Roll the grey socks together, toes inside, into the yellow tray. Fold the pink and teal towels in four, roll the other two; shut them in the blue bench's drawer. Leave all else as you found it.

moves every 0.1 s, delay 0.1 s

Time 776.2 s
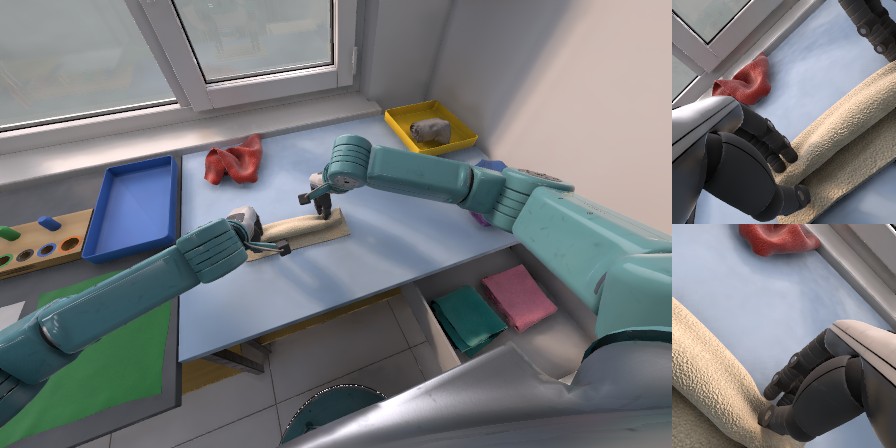C554 R490615344499599487461512591005t515529625i522550625m504548625e572570312 L454614321502599512529511405024t515473624i522434626m505433625e400576251 E480554

Li499500500
hold
R501503499
Rt501514495
R501503499i500491496
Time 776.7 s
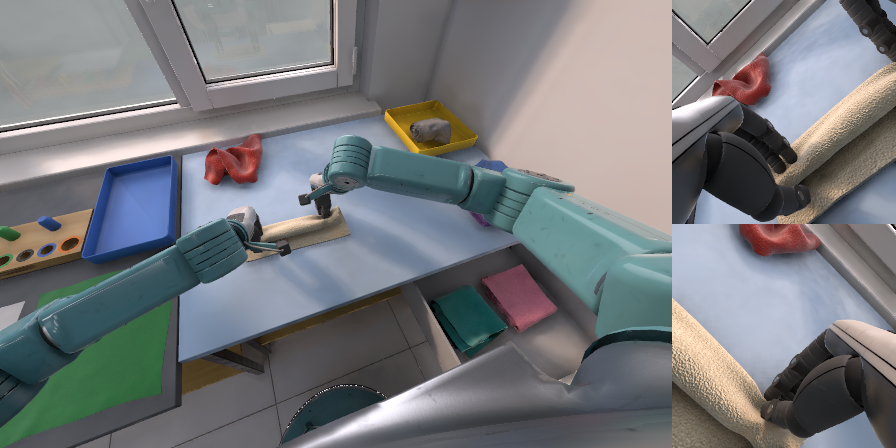C554 R490615343499599487461512591000t516535624i520549625m504549625e572570312 L454614321502599512529511405024t515473624i521434626m504434625e400576251 E480554

R501503498
hold
Li500500499
R501503498
hold
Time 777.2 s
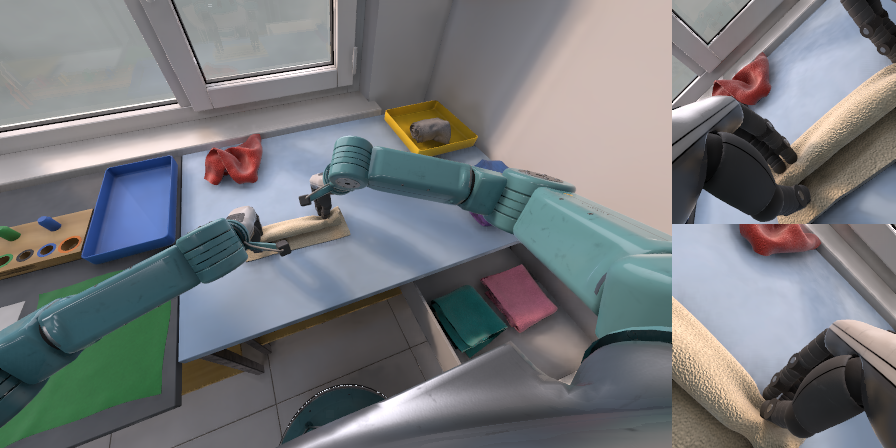C554 R490615343499599487461512591000t517535624i522548625m505549625e573570312 L454614321502599512529511405024t515473624i521434625m504434625e400576251 E480554

R501502498
hold
hold
Lm499500500
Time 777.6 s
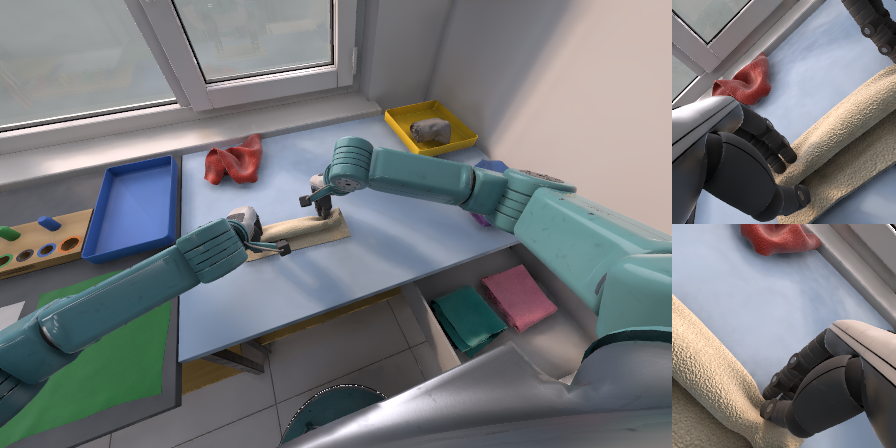C554 R491615342499599487461512591000t517535624i522548625m505549625e573570312 L454614321502599512529511405024t515473624i521434625m504434625e400576251 E480554

Li501500501
hold
L500500501499500500500
L500496501497500499500
L499491502495500498500
L498486505491500498500i499500500m501500500
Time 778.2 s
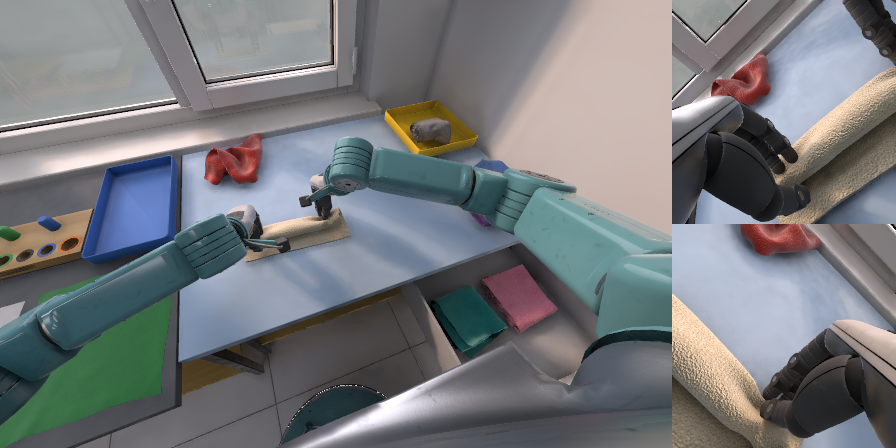C554 R491615342499599487461512591000t517535624i522548625m505549625e573570312 L454614321502599510529509405024t515473624i522434626m503434625e400576251 E480554

Ri498492497 L497484509488500497500
L496486513485500496500
L494492516484500495500
Rt500515496i498491496m500495498 L493497519484500495500
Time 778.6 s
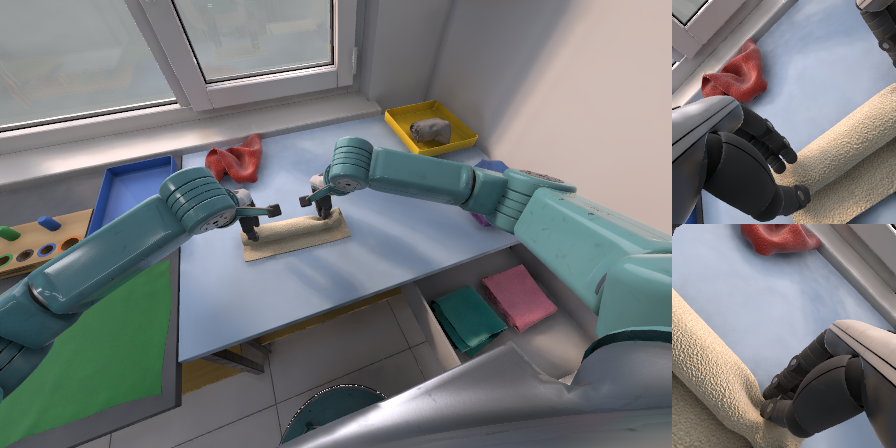C554 R491615342499599487461512591000t517535624i522548625m505549625e573570312 L453607325507599491529489405024t515473624i521434626m504434625e402571257 E480554

L493501519486500495500
Rm500494498 L495503516489500496500
L496505512493500498500
L498503507497500499500
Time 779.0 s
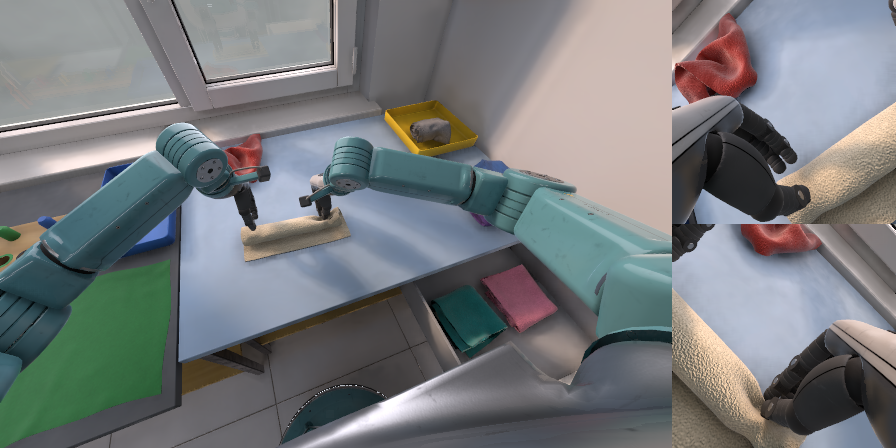C554 R491615342499599487461512591000t516536624i521548625m504549626e573570312 L451608331514595472528469409024t515473624i521434626m504434625e407566264 E480554

Ri499491496
Rt500515495m501494497
Ri499491496
hold
L500502500
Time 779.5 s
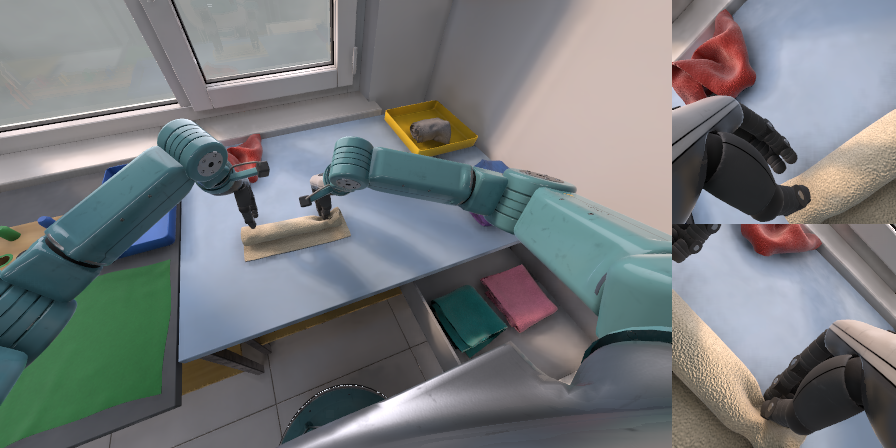C554 R491615342499599487461512591000t516536624i520547624m504549626e573570312 L451608332514594471527468409024t515473624i521434626m504434625e408566265 E480554

L500504500501500501500
L500507500503500501500
L500510499505500501500
L500512498507499502500e493506492
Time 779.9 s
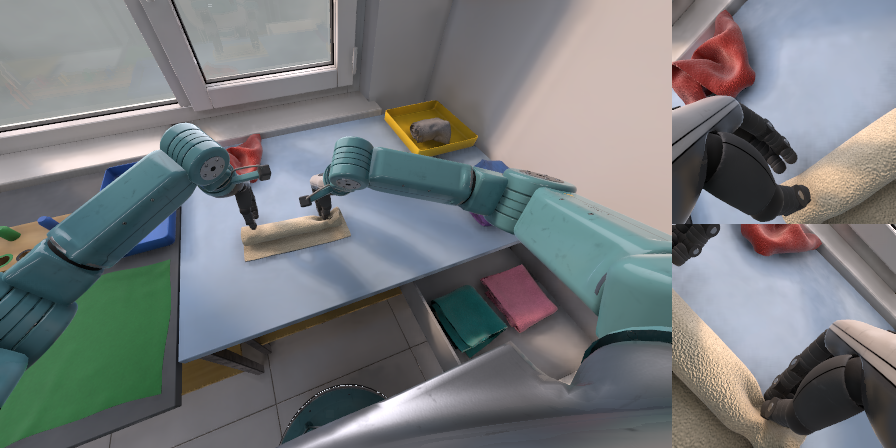C554 R491615342499599487461512591000t516536624i520547624m505549626e573570312 L451610332514595472528470409024t515473624i521434626m504434625e408567264 E480554

L501512497510500503500
L501510496511500503500
L501508497509500503500
L501506498505500502500
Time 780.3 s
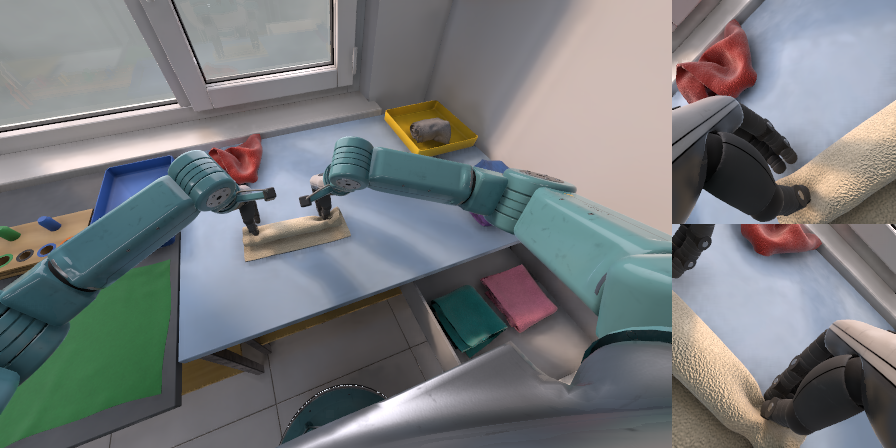C554 R491615342499599487461512591000t516536624i520547624m505549626e573570312 L451614332510598485529483406024t515473624i521434626m504434625e405570260 E480554

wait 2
L500502500500500500500
hold
Lt500499501i500504500m500503500
Lt500496501i500506500m500505500
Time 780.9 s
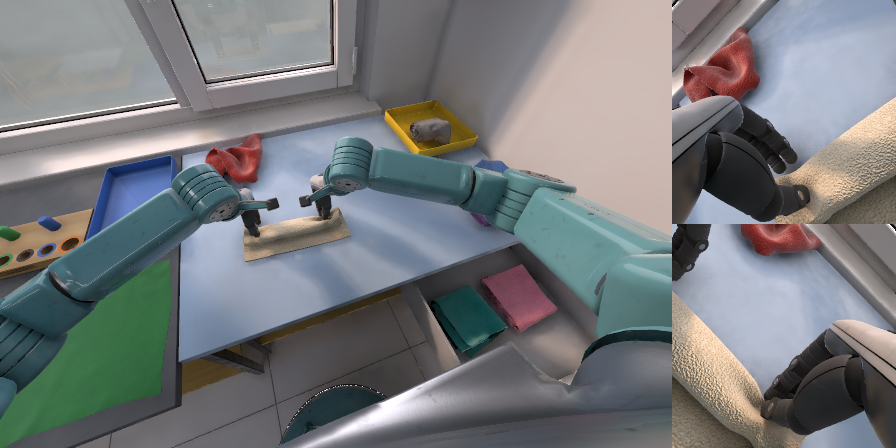C554 R491615342499599487461512591000t516536624i520547624m505549626e573571312 L451615331508599490529488405024t515472624i521434626m504434625e404571259 E480554

L500502499t500496500i500506500m500505500
Lt501494500i500506500m500505500
Lt501494500i500506500m500505500
Lt500494500i500506500m500505500
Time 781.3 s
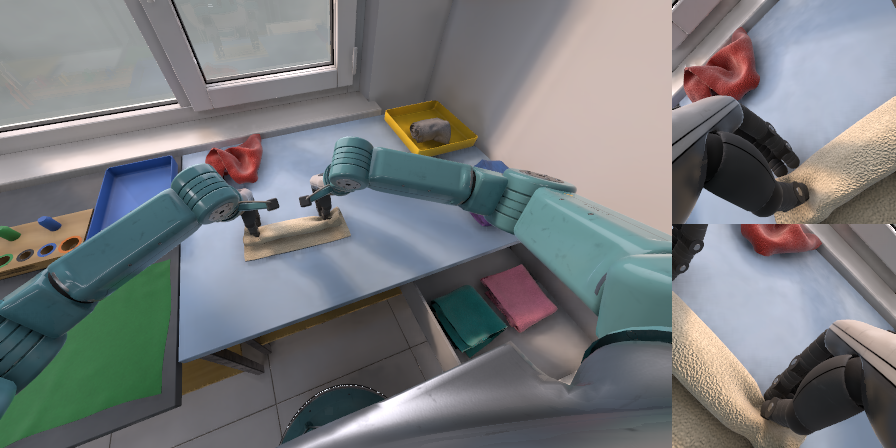C554 R491615342499599487461512591000t516536624i520547624m505549626e573571312 L451615331508599490529488405016t515470625i521440626m504439625e404571259 E480554

Lt500498499i500507499m500505499
Li500508499m500506500
Li500508499m500506500
Li500507498
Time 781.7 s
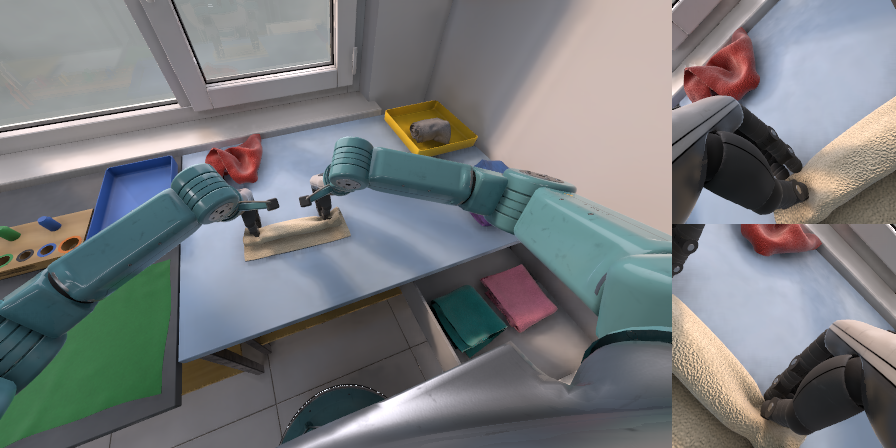C554 R491615342499599487461512591000t516536624i520547624m505549626e573570312 L451615331508599490529488405009t514469625i521446626m504444626e404571259 E480554

Lm500507499
Li500501500m500505499
Lt501491498i500502499m500503498
Lt502485496i499506498m500504497
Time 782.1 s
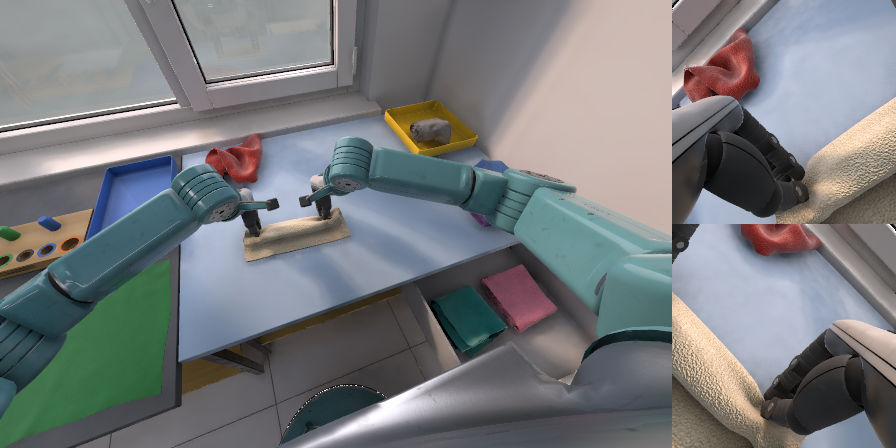C554 R491615342499599487461512591000t516536624i520547624m505549626e573570312 L451615331508599490529488405003t514470625i521454624m504449626e404571259 E480554

Lt502481495i499508497m500505497
hold
L500503499
Lm501506498
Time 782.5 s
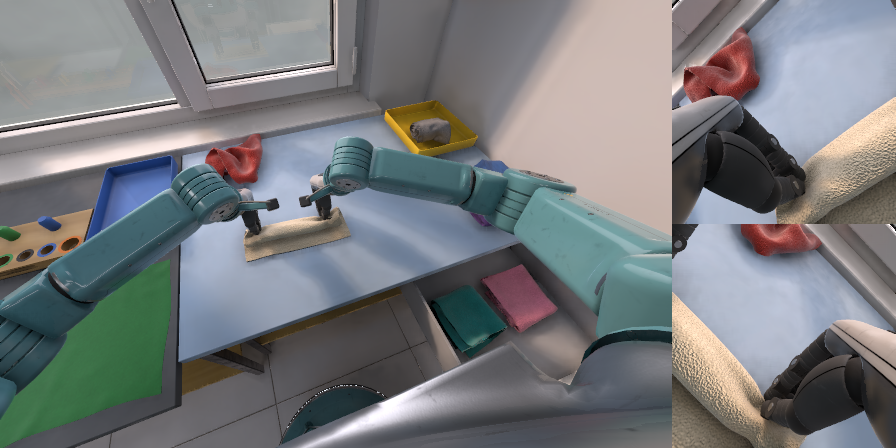C554 R491615342499599487461512591000t516536624i520547624m505549626e573571312 L451615331508599490529488405000t514464624i521458623m504450625e404571259 E480554

hold
L500502498
Lt503486496
L500503498
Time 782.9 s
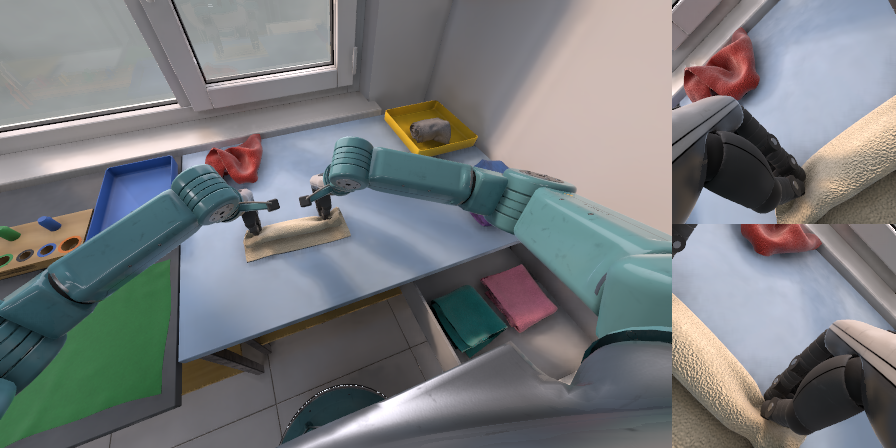C554 R491615342499599487461512591000t516536625i520547624m505549626e573570312 L451615331508599490529488405000t514464624i521458623m505451626e404571258 E480554

Lt503485495
L500503498m500506497
hold
hold
hold
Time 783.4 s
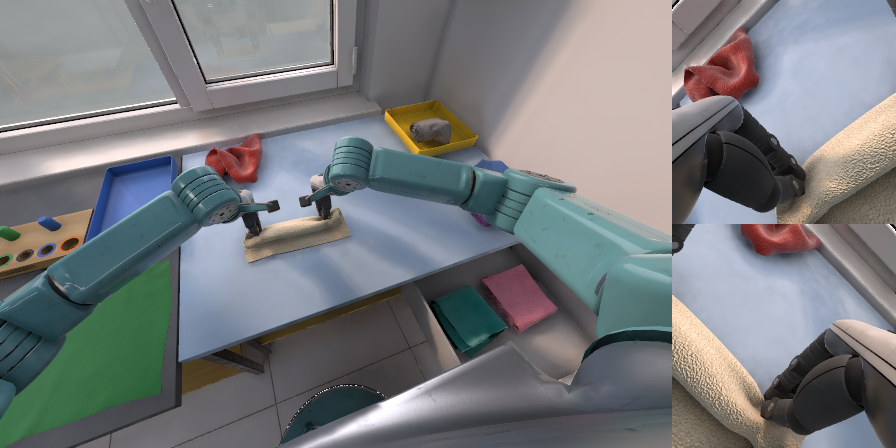C554 R491615342499599487461512591000t516536625i520547624m505549626e573570312 L451615330508599490529488405000t514464624i521457623m505451626e404571258 E480554

R499502503501500500500 L499502502501500500500
R498502507502500500500 L497501506502500501500
R496501512504500501500e497497502 L495500511503500501500
R494499514505500502500 L495499515505500502500
R495498512508500503500 L496498513507500503500
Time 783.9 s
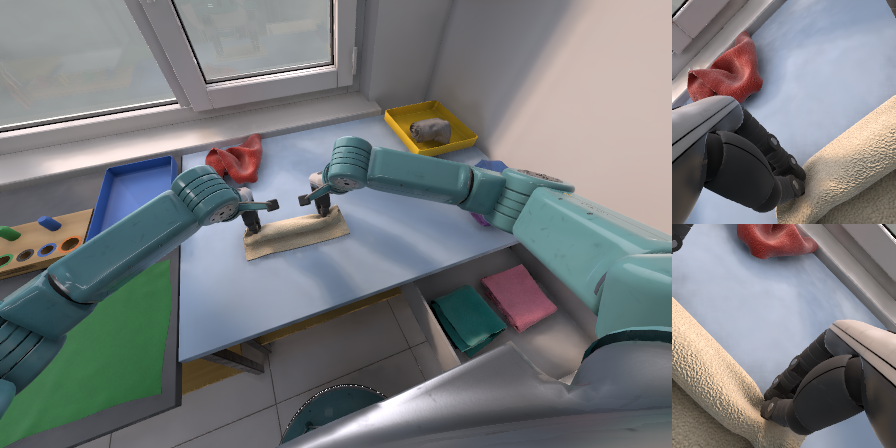C554 R490615345498599490461509592000t516536625i520547624m505549626e572570312 L450615333508599493529491405000t514464624i521457623m505451626e404571258 E480554

R497497508510500504500 L497496509510500503500
R500495501513500505500 L499495502513500504500
R502493496515500506500 L501494496515500505500
R503494493515500507500 L503494493516500505500
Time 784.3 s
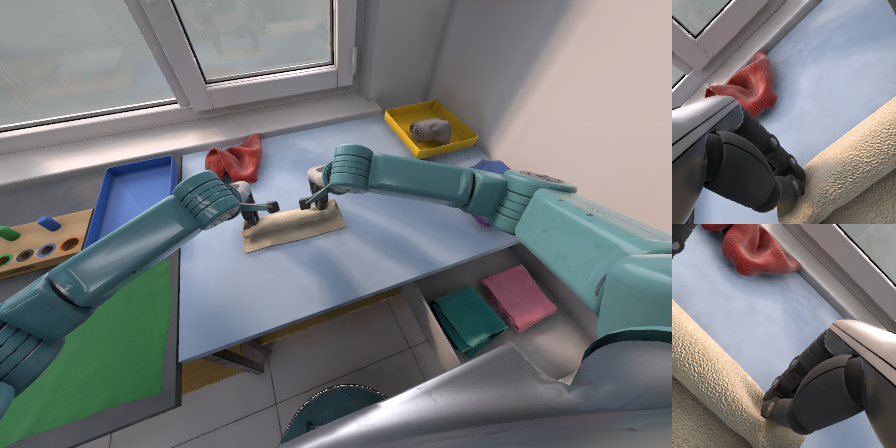C554 R488613349493600504460493592000t516536624i520544623m505549626e574571311 L449613337503600507529506405000t513464624i521457623m505451626e403572257 E480554

R503495492515500507500 L503495492517500505500
R504497490516500507500 L503497490516500505500e494509487
R504498489516500507500 L504498488516500505500e495509487
R505499488515500506500 L504499488516500505500
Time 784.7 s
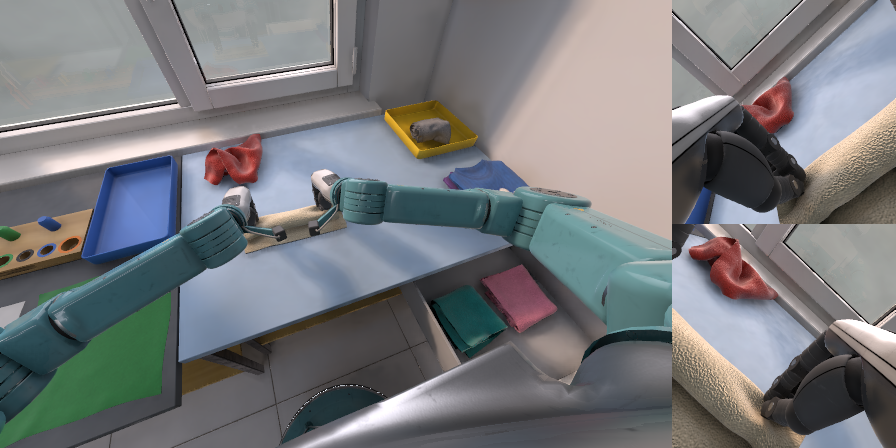C554 R489611346483595526462469587000t516536624i520545624m504550626e580575306 L450611334496595530528530409000t513464624i521457623m505451626e401576251 E480554

R505500487515500506500e511511486 L505500487516500505500
R505501486516500507500e511511485 L505501486516500505500
R505502485515500507500 L506502485516500505500
R506503484513500506500 L506503483514500504500
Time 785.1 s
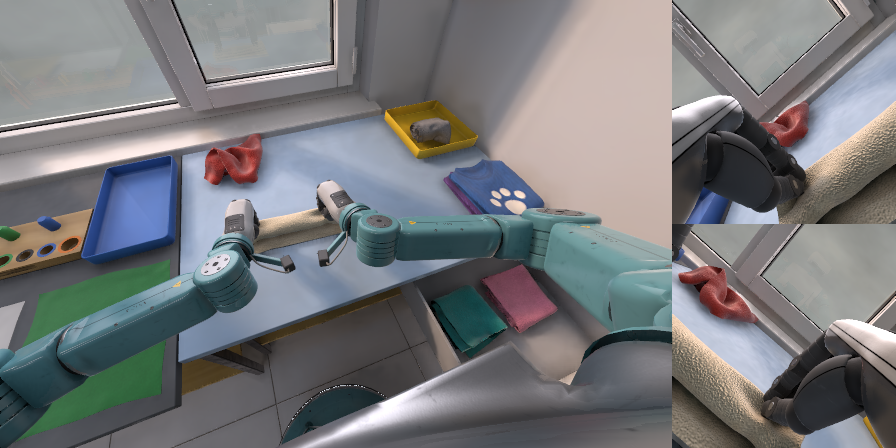C554 R491610341474585547466447578000t516536624i520545624m504550626e586580300 L452610329489585552524553419000t513463624i521457623m505451626e400581245 E480554

R507504483512500505500 L506504482512500503500
R506506483510500504500 L506506483510500503500
R506507484507500503500 L506507484508500502500e504508492
R504508489504501501500 L504508489
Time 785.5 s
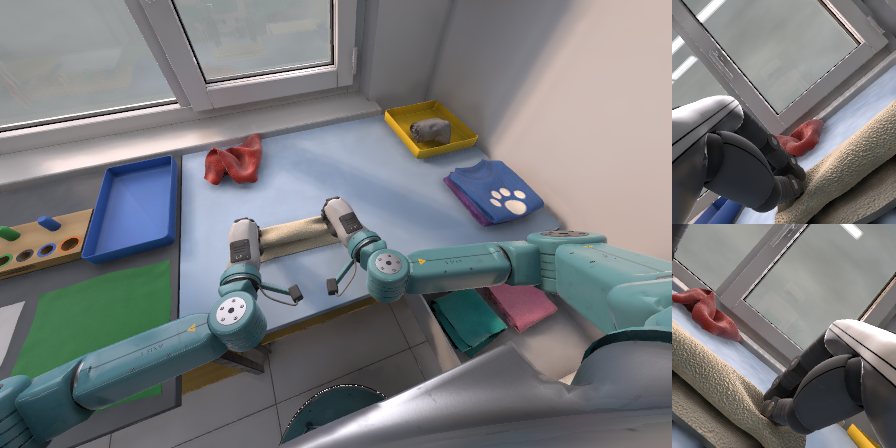C554 R493611335468573560471432567000t516537624i520545624m504550626e589585293 L454611323485573566521568430000t513463624i521457623m505451626e401587239 E480554

R502508493 L502508494501499501500
R501506497500500500500 L501506497
hold
L500502500
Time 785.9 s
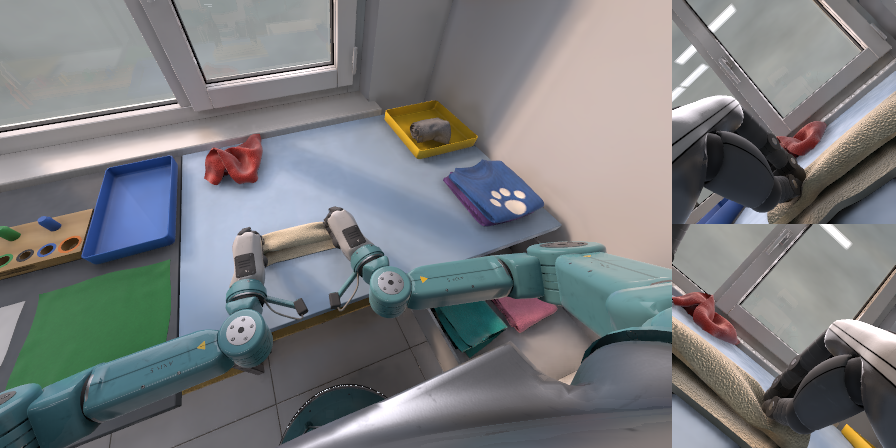C554 R494613331467570563473429565000t516537624i520546624m504550627e590587290 L455613320484570569521571433000t513463624i521457623m505451626e402589238 E480554

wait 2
R500501500500500500500 L500500500500500500500
R501500499501500500500 L500499499501500500500
R501499497501500500500 L501498497
R502498495502500501500 L502498495502500501500
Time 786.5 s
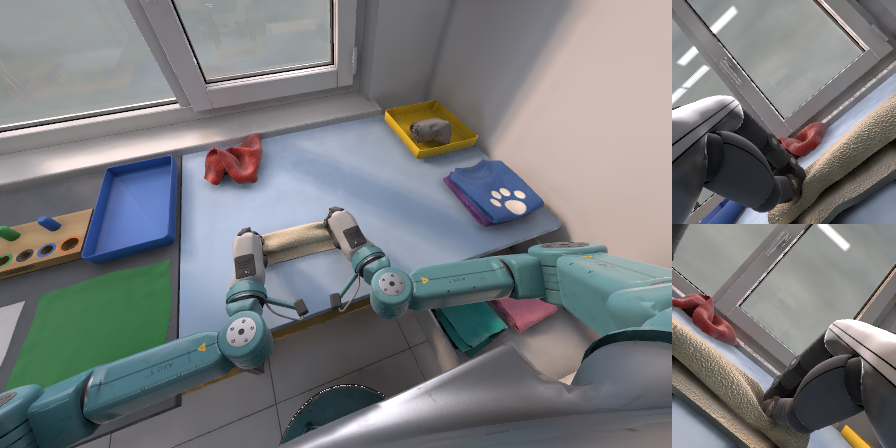C554 R495613331466569564473428564000t516537624i520546624m504551627e590587290 L455613319484570570521572434000t513463624i521457623m505451626e402589238 E480554

R503499493502500501500 L503498493503500501500
R503500492503500501500 L503499492503500501500
R503501492503500501500e501500498 L503501492503500501500
R503502492502500501500 L503502492
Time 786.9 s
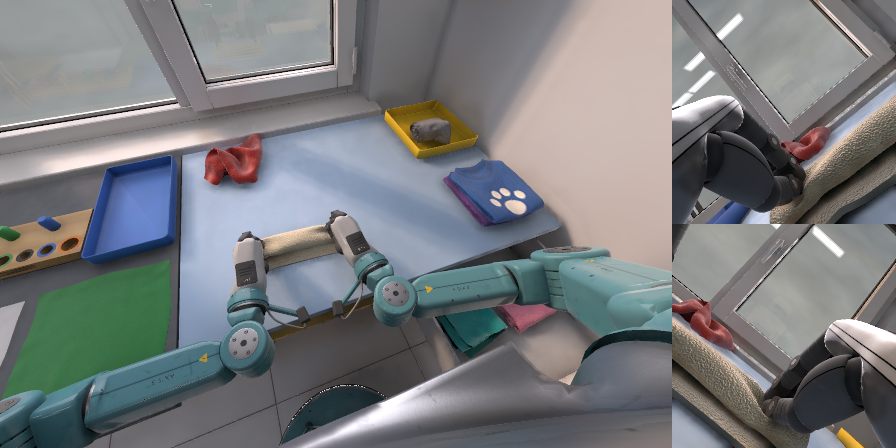C554 R496612328465566566474425561000t516537624i520546624m504551627e591588288 L456612316483567572520574436000t513463624i521457623m505451626e403590236 E480554

R503502493502500501500 L503502492502500501500
R503503493 L503503493502500501500
R502504494501500500500 L502504495
R501504496 L501504496
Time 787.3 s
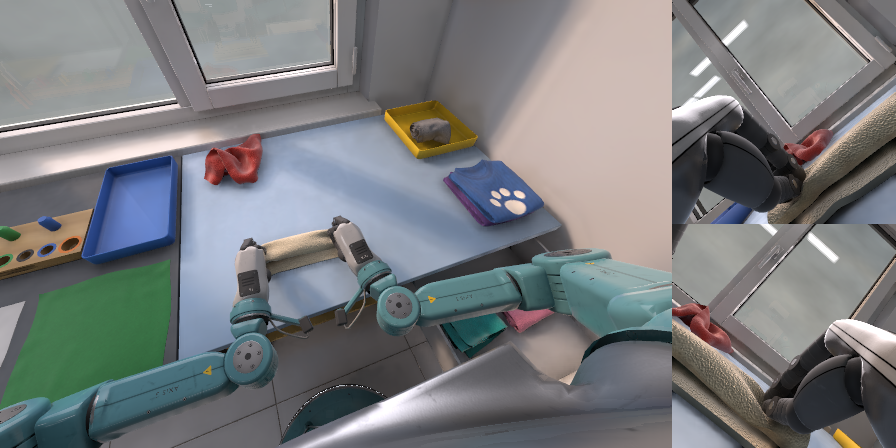C554 R497613325465564568475423559000t516537624i520546624m504551627e592588287 L458613313482564574519577439000t513463624i521457623m505451626e403591234 E480554

hold
hold
R500503500m500492496
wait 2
R501502500494500497500t501511496i500494498m501494497
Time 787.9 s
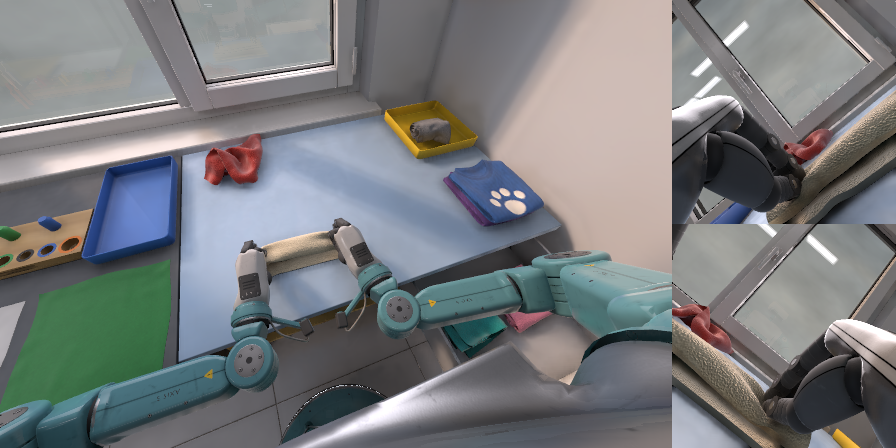C554 R497613324464564568475423559000t516538624i520546624m504551627e592588286 L458613312482564575519577439000t513463624i521457623m505450626e404592234 E480554

R501502499488500495500t500502498i501504500m501503498
R501502499485500493500t500492500i501514502m501510498
R501501499484500493500t499488501i501517501m500514499
R501500499484500493500t499485502i500515501m500514500
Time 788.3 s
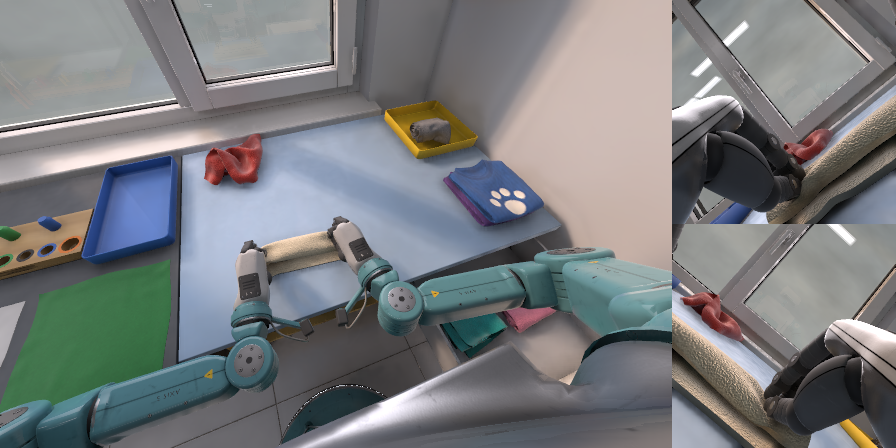C554 R497614324469574559471433568000t516539623i521552625m504555625e593587288 L458613312482564575519577439000t513463624i521457623m505450626e404592234 E480554

R501500498484500493500t498484502i500510499m500508500e496492513
R501501498484500493500t498484502i499504500m500503500
R501501499485500493500t498484502
R501501498485500493500t497484502
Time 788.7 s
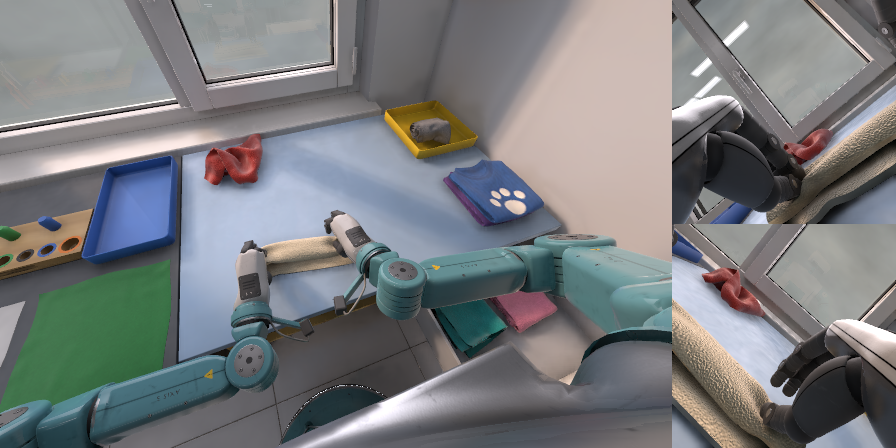C554 R498614322476588541466453581020t517532623i521567625m504568625e591584292 L458613312482564575519577439000t513463624i521457623m505450626e404592234 E480554

R501501499484500493500 L500502500500500500500
R502501499484500493500t496487501
R502500499486500493500
R501500499491499495500t495491501
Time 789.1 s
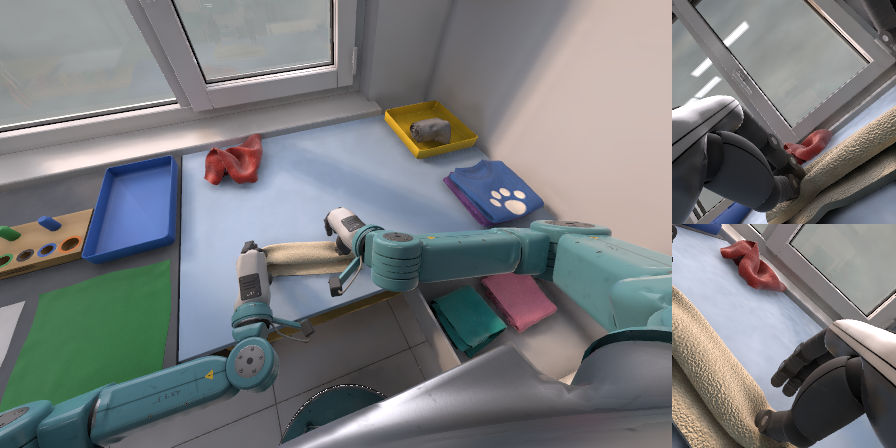C554 R498613321485597520463475589028t517524624i521567626m504568625e588582297 L458613312482564575519577439000t513463624i521457623m505450626e404592234 E480554

hold
Rt495496501
Rt496498501
Rt496499500
R500500501499501499500t496492499i500508499m500507500
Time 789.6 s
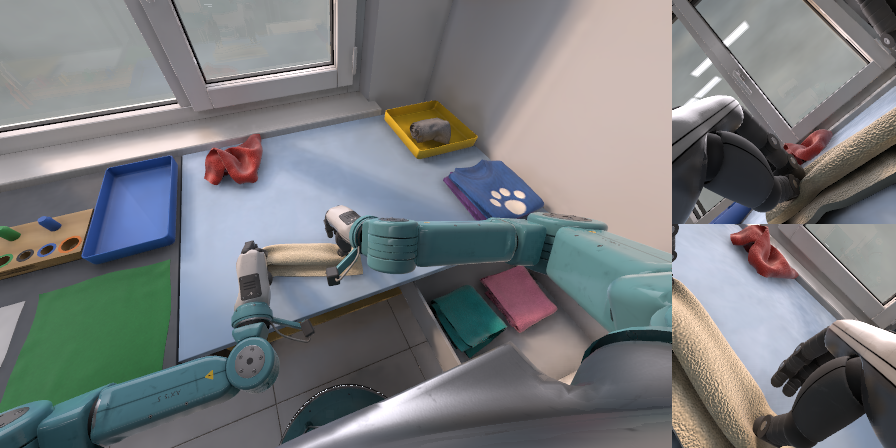C554 R499613321489599513461484591032t515520625i521567626m504568625e587581299 L458613312482564575519577439000t513463624i521457623m505450626e404592234 E480554

R499499503496502499500t496485499i500513500m500513500e495496506
R498496505494503498500t496480498i500515500m500514500
R496493507491503497500t497483498
R495491508489504496500t498489498
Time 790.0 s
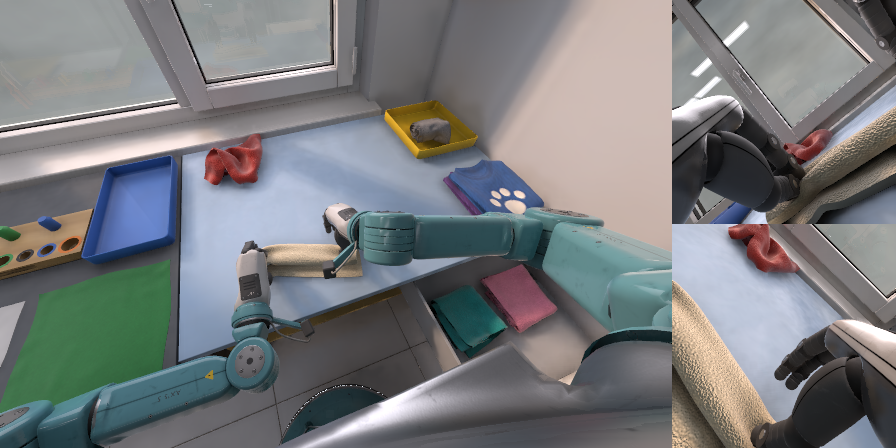C554 R498612321490599508463489592054t513510624i521579626m504579625e584579301 L458613312482564575519577439000t513463624i521457623m505450626e404592234 E480554

R495490508489504496500t500495499
R495491507491504496500t503507501
R496494505493503497500t503510502
R497496504495502498500
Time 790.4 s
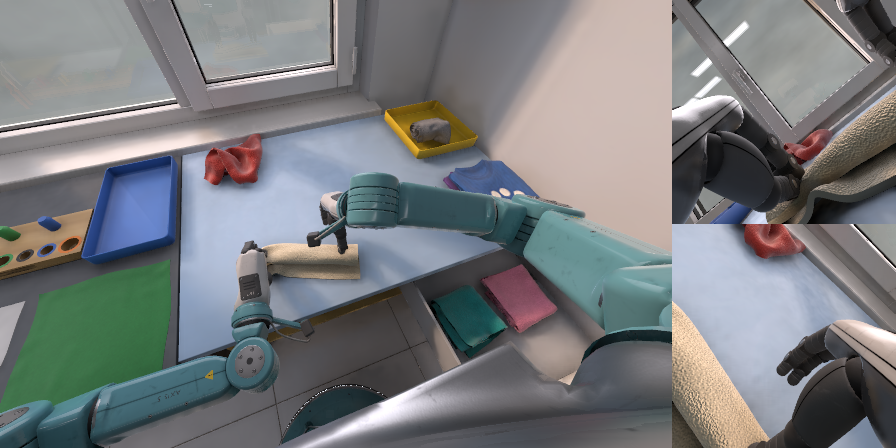C554 R496609324496600493469505595067t513501623i521583626m504583625e577578306 L458613312482564575519577439000t513463624i521457623m505450626e404592234 E480554

L499501501
Rt501502500
hold
hold
R501500497500503500500t500498500i500502500m500502500
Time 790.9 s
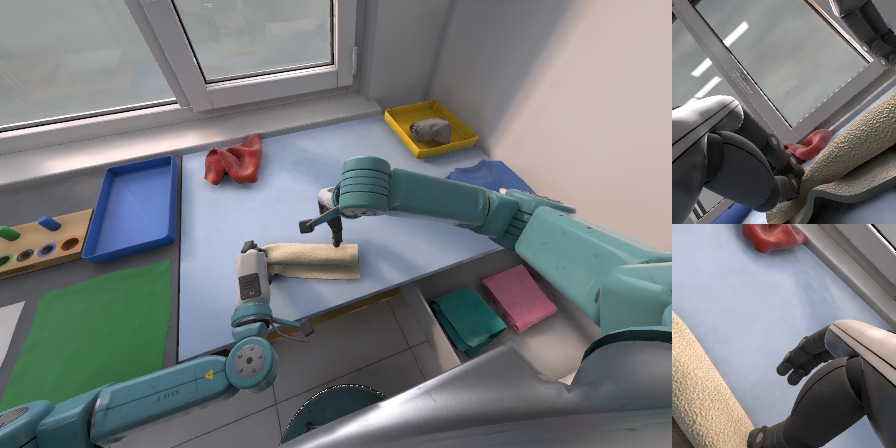C554 R496608325498599489471510595058t515510625i521583626m504583625e575577307 L458613312482564575519577439000t513463624i521457623m505450626e404592234 E480554

R502500493500506500500
R502499489500509500500m500502500
R502499486500511500500
R502501485500512500500
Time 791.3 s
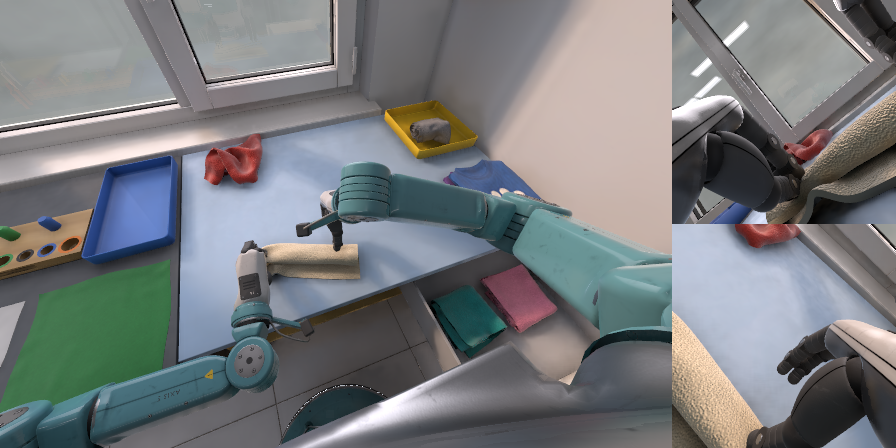C554 R497608322497599489478510597062t515508625i521585626m504585625e574578306 L458613312482564575519577439000t513463624i521457623m505450626e404592234 E480554

R502504485500511500500
R502507487500510500500
R501511489500509500500
R500514494500506499500
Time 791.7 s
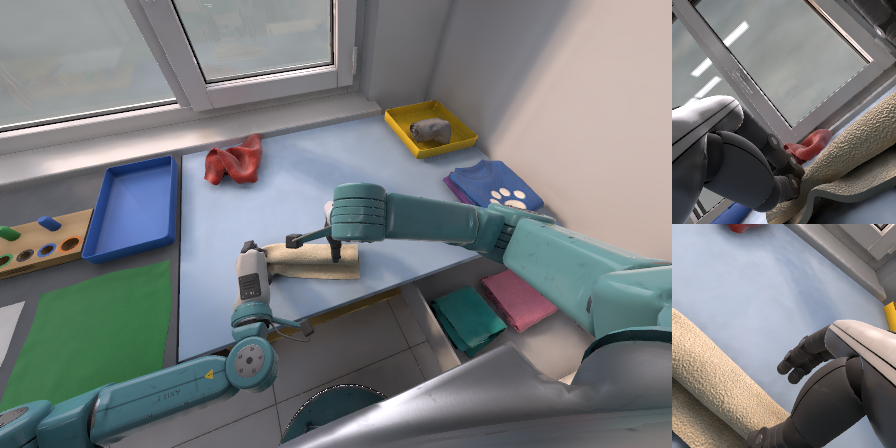C554 R497609316495599490494510599062t515508625i521585626m504585625e570582304 L458613312482564575519577439000t513463624i521457623m505450626e404592234 E480554

R500515498e502503497
R500513499e504501498
R501509500e504501498
R500505501e502501499
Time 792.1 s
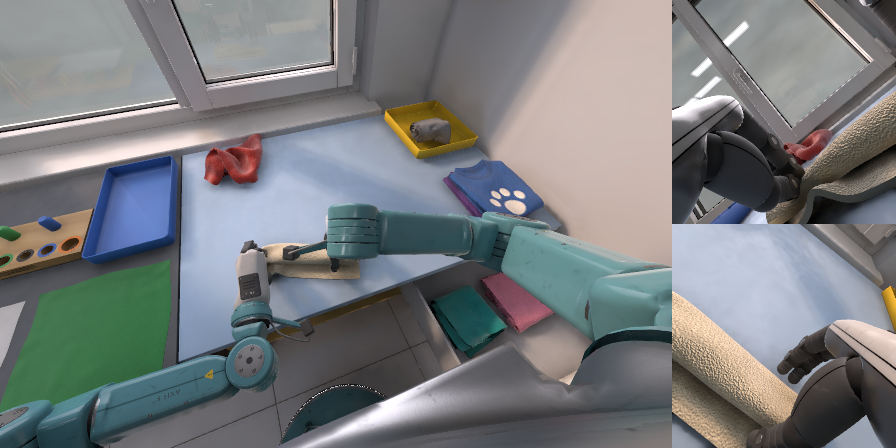C554 R497614314495599490500510600062t515508625i521585626m504585625e570585302 L458613312482564575519577439000t513463624i521457623m505450626e404592234 E480554

R500502501
hold
hold
Rt500505500i500496500m500495500
R500499500
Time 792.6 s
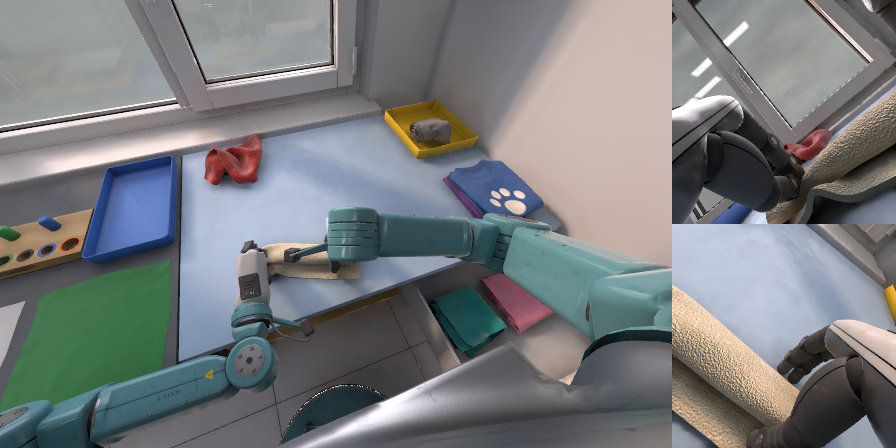C554 R498616314495599490500510600062t515508625i521585626m504585625e571585302 L458613312482564575519577439000t513463624i521457623m505450626e404592234 E480554

Ri500496500m500495500
Rt500504500i500495500m500495500
Rt500504500i500495500m500495500
Rt500504500i500495500m500495500
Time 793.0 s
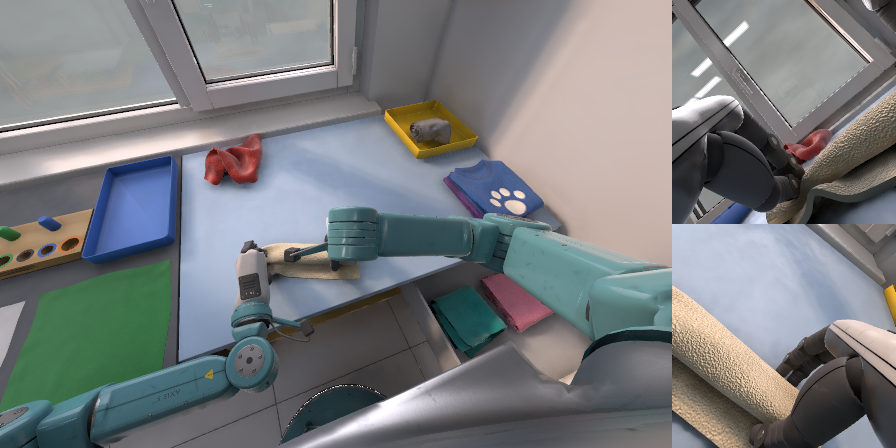C554 R498616314495599490500510600050t515514625i521579626m504578625e571585302 L458613312482564575519577439000t513463624i521457623m505450626e404592234 E480554

Rt500504500i500495500m500495500
Rt500504500i500494500m500495500
Rt500504500i500494500m500495500
Rt500505500i500494500m500495500
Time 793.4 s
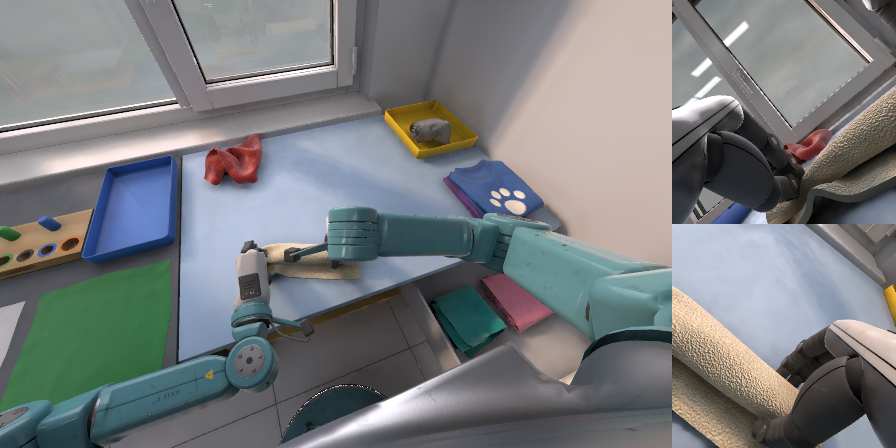C554 R498616314495599490499510600039t515518625i521572626m504572625e571585302 L458613312482564575519577439000t513463624i521457623m505450626e404592234 E480554

Rt500505500i500494500m500495500
Rt500505500i500494500m500495500
Rt500505500i500494500m500495500
Rt500505500i500494500m500495500
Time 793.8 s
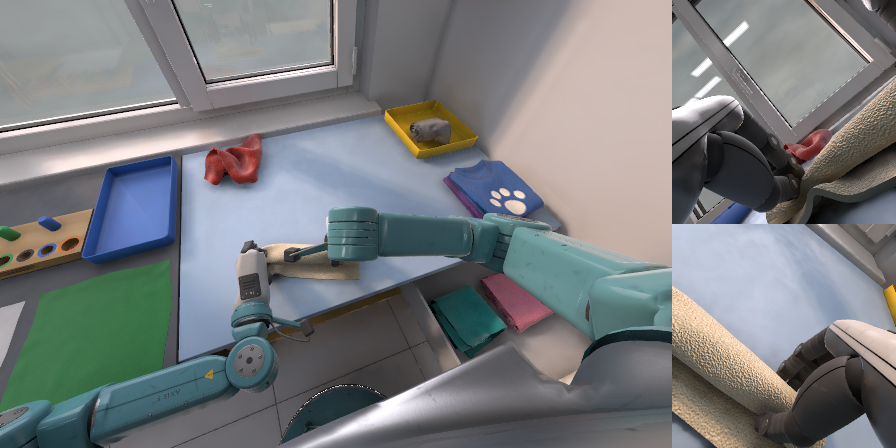C554 R498616314495599490499510600027t515524625i521565626m504566625e571585302 L458613312482564575519577439000t513463624i521457623m505450626e404592234 E480554

Rt500505500i500494500m500495500
Rt500506500i500493500m500495500
Rt500506500i500493500m500495500
Rt500507500i500492499m500494500
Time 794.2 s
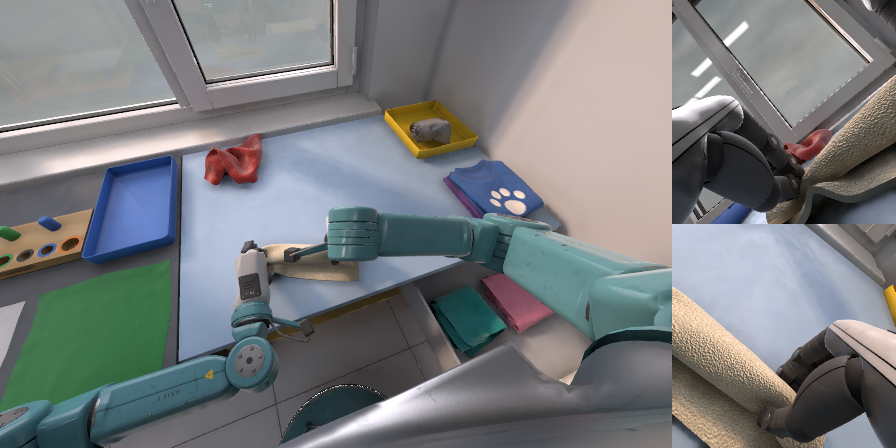C554 R498616314495599490499510600017t515528625i521560627m504560626e570585302 L458613312482564575519577439000t513463624i521457623m505450626e404592234 E480554

Rt500508499i500490498m500494499
Rt500508499i500491498m500494499
Rt500504499m500494499
Ri500497499m500494499
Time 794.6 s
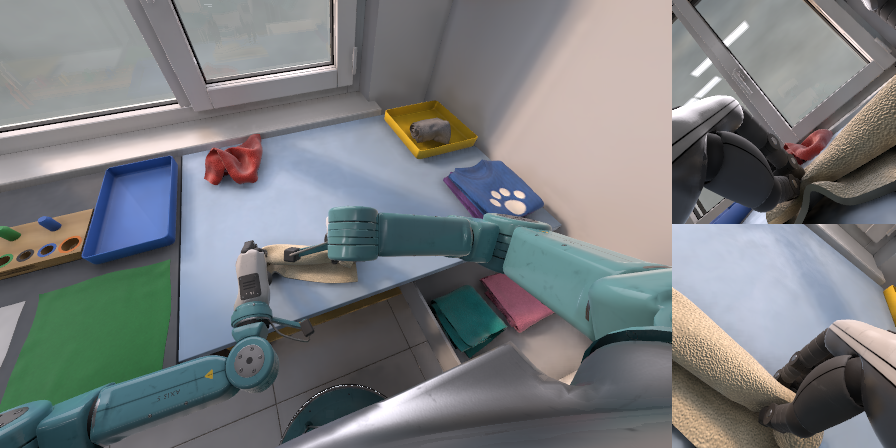C554 R498616314495599490499510600009t515531626i521554626m504556626e570585302 L458613312482564575519577439000t513463624i521457623m505450626e404592234 E480554

Rm500493499
Rm500493499
Rt500507499i499496499m500498499
Rt501511498i499493498m500497498
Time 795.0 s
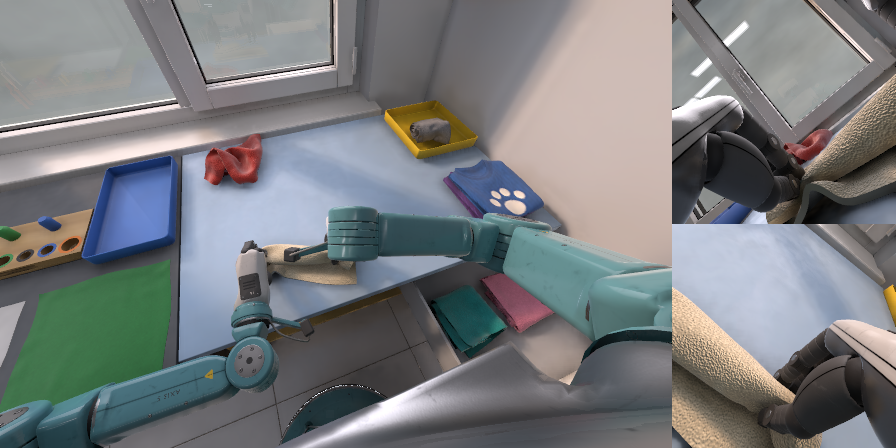C554 R498616314495599490500510600009t515529626i522554626m504552627e570585302 L458613312482564575519577439000t513463624i521457623m505450626e404592234 E480554

Rt501516496i499490497m501496497
Rt501517495i499489496m501494497
Ri499489496
R500500500
hold
R500499500
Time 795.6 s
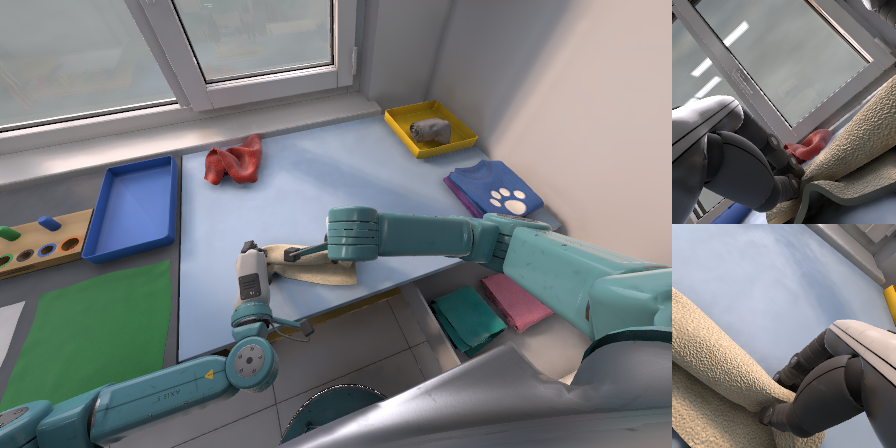C554 R498616314495599490500510600006t515531625i522553626m504553626e570585302 L458613312482564575519577439000t513463624i521457623m505450626e404592234 E480554

hold
R499499501
hold
R500499500
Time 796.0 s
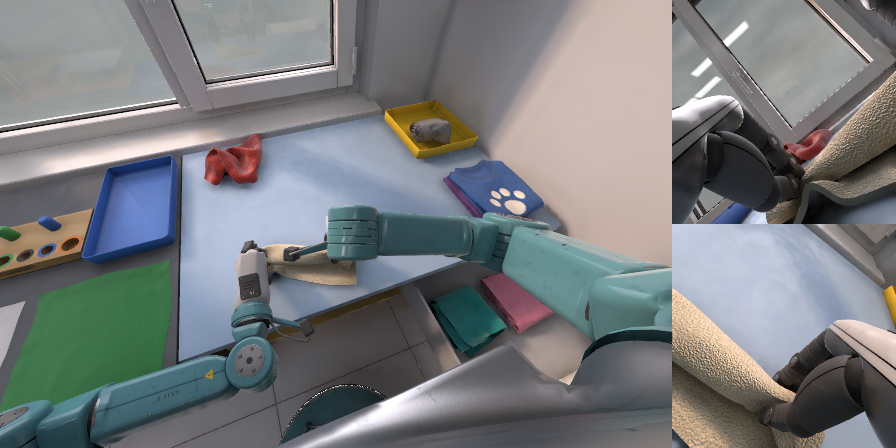C554 R497615314495599490500510600006t515531625i522553626m504553626e570585302 L458613312482564575519577439000t513463624i521457623m505450626e404592234 E480554

hold
hold
R500500501
R500499501
hold
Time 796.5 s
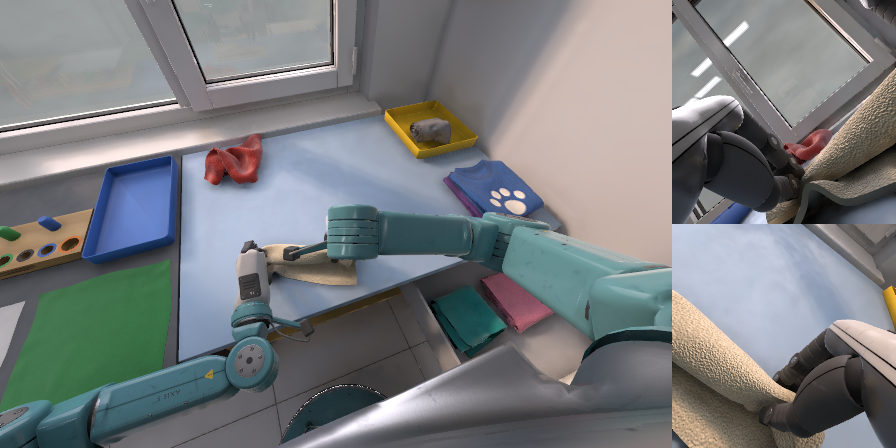C554 R498615314495599490500510600006t515531625i522553626m504553626e570585302 L458613312482564575519577439000t513463624i521457623m505450626e404592234 E480554

R500499500
hold
R499499500
hold
R500499500
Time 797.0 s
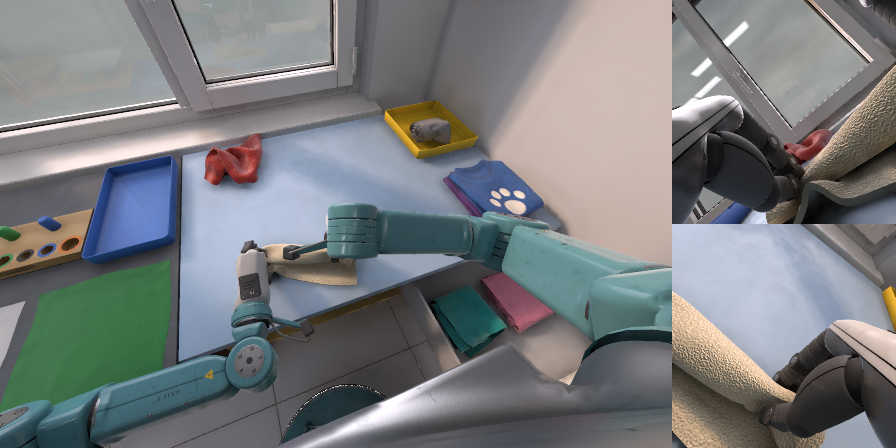C554 R498614314495599490500510600006t515531625i522553626m504553626e570584302 L458613312482564575519577439000t513463624i521457623m505450626e404592234 E480554

hold
hold
hold
R499500503500499500500 L499501502497500499500
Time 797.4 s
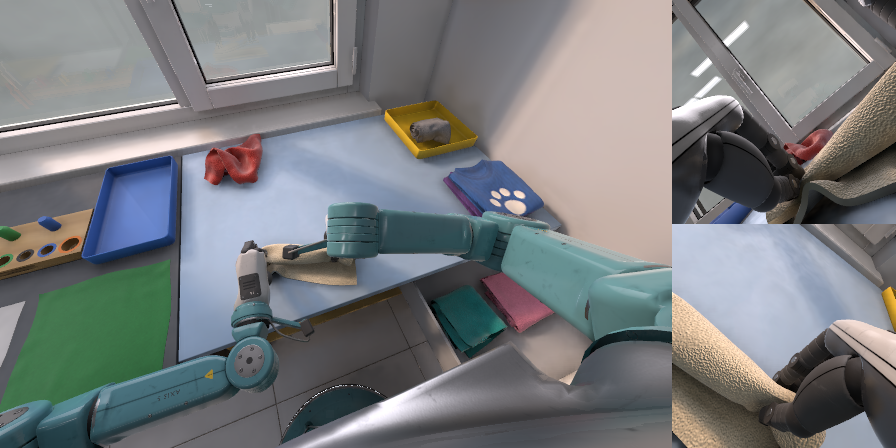C554 R497614314495599490499510600006t515531625i522553626m504553626e570584302 L458613312482564575519577439000t513463624i521457623m505450626e404592234 E480554

R498500507500497500500 L498500503494500498500
R497500512499494500500 L497498505490500497500e495493507
R497500514499493501500 L497497507488500496500e495492510
R497500515500492501500 L497497508487500496500
